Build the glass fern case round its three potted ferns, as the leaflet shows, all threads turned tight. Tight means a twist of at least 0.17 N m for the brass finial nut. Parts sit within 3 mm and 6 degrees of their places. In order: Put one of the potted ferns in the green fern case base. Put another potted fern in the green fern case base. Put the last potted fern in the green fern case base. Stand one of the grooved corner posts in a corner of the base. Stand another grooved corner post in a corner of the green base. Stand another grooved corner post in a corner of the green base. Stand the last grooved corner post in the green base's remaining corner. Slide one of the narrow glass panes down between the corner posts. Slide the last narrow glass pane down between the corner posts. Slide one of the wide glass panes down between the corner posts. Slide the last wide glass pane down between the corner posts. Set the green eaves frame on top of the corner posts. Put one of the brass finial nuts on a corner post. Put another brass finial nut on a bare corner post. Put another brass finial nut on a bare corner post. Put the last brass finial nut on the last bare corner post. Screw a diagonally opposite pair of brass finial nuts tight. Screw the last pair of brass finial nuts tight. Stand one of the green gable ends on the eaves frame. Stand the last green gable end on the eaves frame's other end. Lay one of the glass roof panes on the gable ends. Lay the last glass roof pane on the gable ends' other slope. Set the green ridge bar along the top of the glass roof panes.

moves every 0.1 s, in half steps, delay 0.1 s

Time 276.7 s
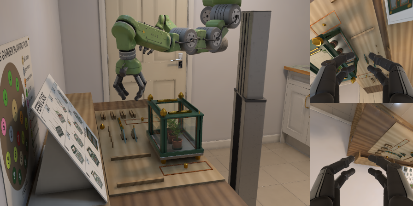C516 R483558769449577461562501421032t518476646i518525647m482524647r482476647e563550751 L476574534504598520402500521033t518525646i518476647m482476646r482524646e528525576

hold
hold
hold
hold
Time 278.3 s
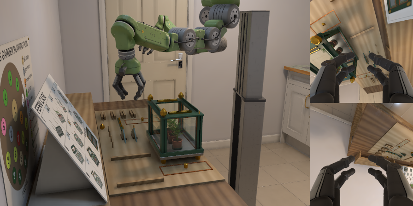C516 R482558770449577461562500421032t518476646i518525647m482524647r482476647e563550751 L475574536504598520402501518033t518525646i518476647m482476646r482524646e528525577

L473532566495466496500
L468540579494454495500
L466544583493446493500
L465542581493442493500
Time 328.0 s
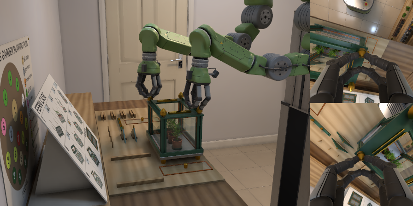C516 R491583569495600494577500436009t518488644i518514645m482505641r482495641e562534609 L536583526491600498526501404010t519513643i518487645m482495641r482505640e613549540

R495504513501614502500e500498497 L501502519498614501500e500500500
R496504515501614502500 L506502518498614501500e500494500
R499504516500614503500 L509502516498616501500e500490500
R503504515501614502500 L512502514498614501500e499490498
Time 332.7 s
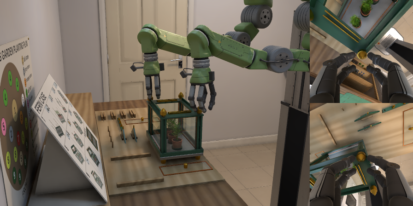C516 R498584573508600502486499599027t518479646i518521647m482521647r482479647e561534608 L544584525507600495546501589028t518522647i518478647m482479646r482521646e614540540

R498500514500408500500e496502498 L506500515501408502500e499492498
R497502510500430500500e496502498 L504502512502430499500e499492498
R499500506500462500500 L502500506500462500500
L502500503500486500500
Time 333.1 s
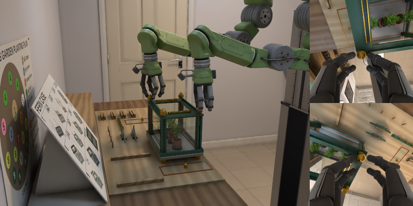C516 R497584576506600506434500575027t518479646i518521647m482521647r482479647e561535608 L545584528508600501490500600028t518522647i518478647m482479646r482521646e614539540

R504498502500498500500
hold
hold
Re500448500
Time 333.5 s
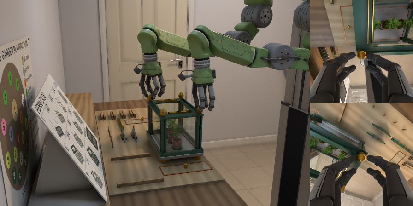C516 R497584576506600506430500571027t518479646i518521647m482521647r482479647e561534608 L545584528508600501484500599028t518522647i518478647m482479646r482521646e614539540

Re500448500
Re500448500
Re500448500 L503498500
R504494502 L503496500
hold
Re500446500
Re500448500
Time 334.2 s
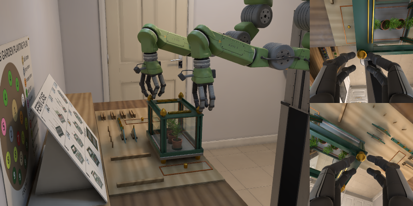C516 R497583576506600506430500571027t518479646i518521647m482521647r482479647e561534608 L545584528508600501484500599028t518522647i518478647m482479646r482521646e614538540

Re500448500
R502496503
hold
Rt500503500i500496500m500496500r500504500 L504498502t500496500i500505500m500503500r500497500
R504502502t500509500i500490500m500490500r500510500 L505500504t500490500i500510500m500509500r500491500
Rt500504499i500493498m500493498r500507498 L505502504t500495499i500507498m500506499r500494499
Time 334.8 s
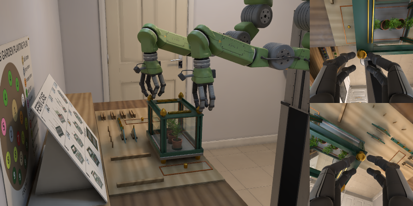C516 R497583576506600506430500571023t518480646i518519647m482519647r482481647e561534608 L545584528508600501484500599023t518519647i518480647m482480646r482520646e615538540

Rt500511496i500483493m500483493r500517493e497488500 L504500502500502500500t500492497i500513495m500512496r500488496
R504502502500502497500t500505498i500492497m500493497r500506497 L504502502500504500500t500496497i500509496m500505497r500495497
R506502501499508498500t500505499i500494498r500504499 L503502500500508500500t500493498i500510497m500505499r500494499
R507502500500516500500t500505499i500492498m500499501e500496500 L503504500502516499500i500508498m500503500r500497500
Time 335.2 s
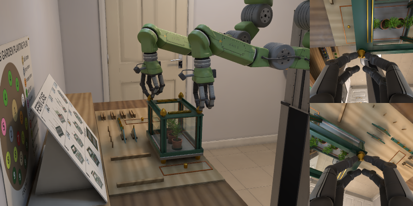C516 R497583576507600506431500572012t518486645i518514645m482507643r482493643e561533608 L545583528508600501486500599012t519514645i518486645m482490643r482510643e615538540

R506502498500530500500t500506498i500491497m500497499r500503499e500488500 L503504498500530497500t500494498i500510497m500504499r500496499
R507502495500548500500t500508497i500488496m500495498r500505498 L502504496499548498500t500494498i500511496m500504498r500496498
R508502494500570500500t500508497i500486495m500494497r500507498 L500504493500570500500t500493498i500512496m500504498r500496498
R507502490500588500500t500509496i500485494m500493497r500507497 L499504491500588500500t500494498i500514495m500505498r500495498
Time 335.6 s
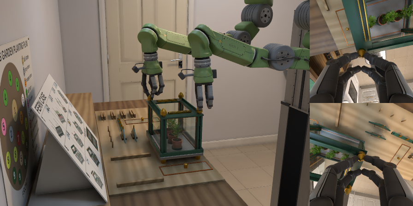C516 R498583575507600504454499589011t518486646i518513646m482506643r482493643e561532608 L545583527508600498514501599010t519512645i518486646m482493643r482507643e614541540

R505504487499602498500t500510496i500484494m500491497r500508497 L495504489500602500500t500492497i500516494m500507497r500493497
R504502485499610498500t500511496i500483493m500490496r500509496e496514501 L490504490499610498500t500491497i500518493m500508497r500492497e490522500
R500504486499614498500t501512495i500481492m500489495r500511495e500506500 L487504492499614498500t500490496i500519492m500509496r500491496e493514500
R498504487499614498500t501513495i500480491m500488494r500512494e498500501 L487504495499614498500t500489496i500520492m500510496r500490496e496512501
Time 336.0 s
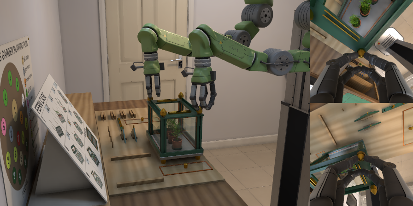C516 R498583572508600498529500596010t518487646i518513646m482506643r482494643e561535608 L544583524504600493579501562010t518512645i518486646m482494643r482506643e613545540

R495504489500614500500t501514494i500478490m500487493r500513493e501500502 L486504500499614498500t500488495i500521491m500511495r500489495e496512501
R491504491500614500500t500515494i500477490m500486493r500514493e502502503 L485504503499614498500t500487494i500523489m500512494r500488494e497510500
R489504495500612500500t500516493i500476489m500485492r500515492e501500502 L485506506500614500500t500486494i500524488m500513493r500487493e497510500
R488504496497614500500i500475487m500484491r500517491e500500500 L485504510500614500500i500525488m500514493r500486493e499510498
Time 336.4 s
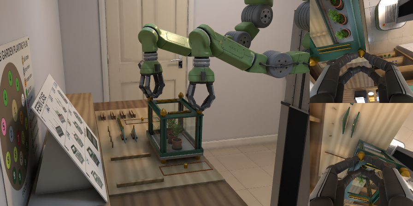C516 R496583569504600493591500542010t518487646i518513646m482505643r482494643e561534609 L540583523498600491598501482010t518512645i518486646m482494643r482505643e613546540

R487504499498614501500t500517492i500474487m500483491r500518491e501504502 L488504514499614498500t500484493i500526487m500515492r500485492e500508500
R488504504500614500500t500518491i500473486m500481490r500519490e503504500 L490504517499614498500t501484492i500527486m500516491r500484491e497512500
R487504506500614500500t501519491i500472485m500480489r500519489e500500500 L494504519500614500500t501482491i500528485m500517490r500483490e497510500
R490504510498614501500t501520490i500471484m500479488r500520488e500498500 L497504520500614500500i500529485m500518490r500482490e499510498
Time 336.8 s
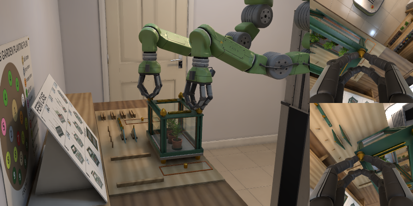C516 R493583569498600493595500470009t518487646i518513646m482505643r482495643e562535609 L537583525493600495560500420010t518512645i518486646m482495643r482505643e613548540

R492504513500614503500t501521490i500470483m500478487r500522487 L501504522500614500500t500481491i500530484m500519489r500481489e499504498
R494504516500614503500r500521487e502510499 L505504521500614500500t500480490i500531483m500520488r500480488e500500500
R497504517500614500500t500520490r500521488 L508504521500614500500t500479489i500532481m500521487r500479487e502494499
R500504517500614500500m500479488 L511504519500614500500t500478489i500533481m500522487r500478487e500494500
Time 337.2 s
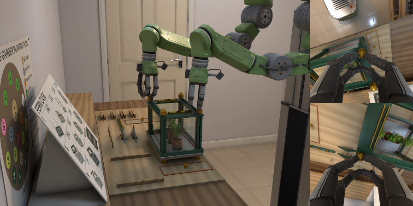C516 R490583571492600497531500405009t518487646i518513646m482505643r482495643e562535609 L537583529492600503470500405010t518512645i518487646m482495642r482505643e613547540

R504504519501614502500i500471484r500520488e498506497 L514504517500614500500t500477488i500534480m500523486r500477486e499498498
R508504519501614502500m500480488 L515504514500614500500e499496498
R510504517501612502500e499502498 L518504512500612500500e497496500
R513504515502614499500 L520504508500614500500e500496500
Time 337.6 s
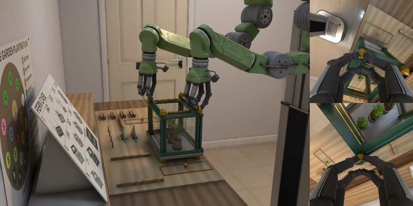C516 R490583575492600504450500414009t518487646i518513646m482505643r482495643e562536608 L539583532497600508409500460009t518512645i518487647m482495642r482505642e613546540

R516504513502614499500 L520504503500614500500e500494500
R517504510502608499500e495502496 L520504501500608500500t500478489i499533480e497496500
R515504507502590499500 L516504498500590500500
R513504505502566499500 L512504499502566499500
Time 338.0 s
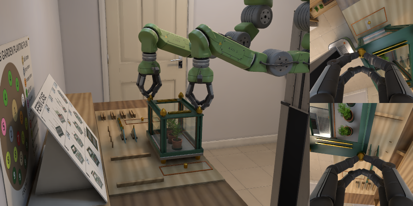C516 R493583577498600508403500476009t518487646i518513646m482505643r482495643e561536608 L543583532503600507407500538009t518512645i518487647m482495642r482505642e613544540

R510504503502536499500 L507504500503534500500
Lt500479489i499533480m500522487r500478487
Ri499471483 L504504502500502500500
Ri499470483
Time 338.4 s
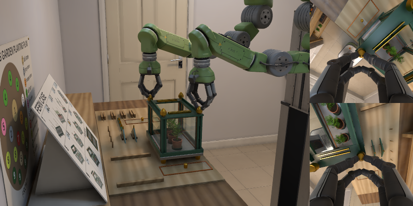C516 R494583577500600509400500499009t518487646i518513646m482505643r482495643e561537608 L544583531504600507418500557010t518512645i518486647m482495642r482505643e613545540

Rt501513495i499480491m500486493r500514493 Lt500486494i499523489m500515493r500485493
R504502502t500503499i500495499m500497499r500503499 Lt500497499i500506498m500504499r500496499
R504500502500498500500t500499500i500501500m500501500r500499500 L502502503502498499500t500501500i500499500m500499500r500501500
R502500503500492500500t500499500i500502500m500501500r500499500 L502502503502492499500t500501500i500498500
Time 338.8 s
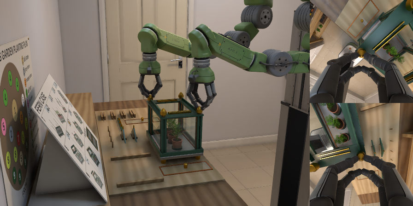C516 R494583577500600509400500499010t518486646i518513646m482506644r482494644e561537608 L544583531505600506418500557011t518513646i518486647m482494643r482506644e613545540

R501500502502482499500t500498500i500502500m500501500r500499500 L502502503503482500500t500502500i500497500m500499499r500501499
R498500501502466499500t500498500i500503500m500502500r500498500 L500502503501466502500t500502500i500497500m500498500r500502500
R496500501500444500500t500493500i500507500m500509501r500491501 L496500505500444500500t500507500i500492500m500492501r500508501
R493500497500418500500t501492500i500508501m500511502r500489502 L491500504500418500500t500508500i500492500m500490502r500510502
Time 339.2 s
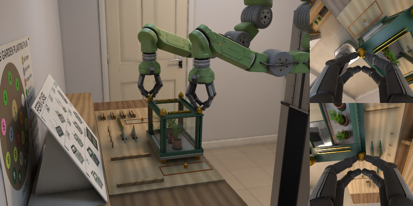C516 R493583577498600509404501472018t518482646i518517646m482510644r482490644e561536608 L543583532503600508406500534019t518517646i518482646m482490643r482510643e614544540

R491500494500400500500t501495500i500506500m500510502r500490502 L488498504500398500500t500507500i500496500m500490502r500510502
R491498491498392501500t501500500i500502500m500506501r500493501 L487498502500390500500t500502501m500493502r500507502e500500500
R495498489498390501500t500501500m500504501r500496501 L487498499500390500500t500499501i500501500r500505502e496510498
R496498488500390500500e501498502 L488498494500390500500m500497501e497508500
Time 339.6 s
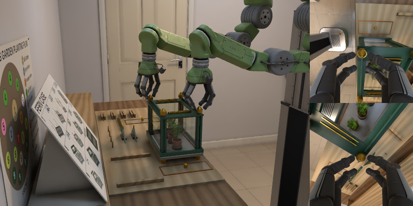C516 R490584575493600504452500412028t519478646i518522646m482520646r482480646e562536608 L539584532497600508410500457029t518522647i518478646m482480646r482520646e614544540

R499498488500390500500 L490498493501392502500e497506500
R502498486500390500500e500498503 L493500490501390502500e500506500
R505498487500390500500 L496500488500390500500e497506500
R511498487500390500500e498494501 L498498487500390500500e496504501
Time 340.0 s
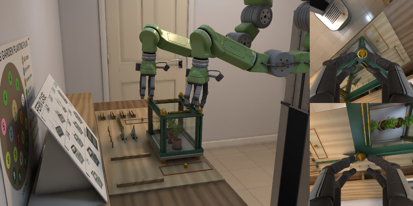C516 R490583571492600498532501405028t518478646i518522646m482521647r482479646e562535608 L537584529492600503471500404027t518521647i518478646m482479646r482521647e615545540

R513498491499390498500e498500501 L500498486500390500500e496500501
R514500492499390498500e496504501 L504500485500390500500e496500501
R515498494498390501500e494502499 L508498487500392500500e496500501
R518498497500390500500e497500500 L510498490500390500500e496498501
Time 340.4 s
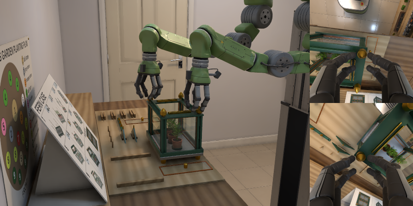C516 R493583569497600492592500460028t518478646i518522646m482521647r482479646e562536609 L537584526492600496550501414027t518521647i518478646m482479646r482521647e615545541

R519498499500390500500e496498498 L513498491500390500500e493496500
R518498502499390498500e494496499 L516498491500390500500e493496500
R517498507499390498500e490496497 L518500494500390500500e494492499
R515498511500390500500e490498500 L516500498500390500500e494490499
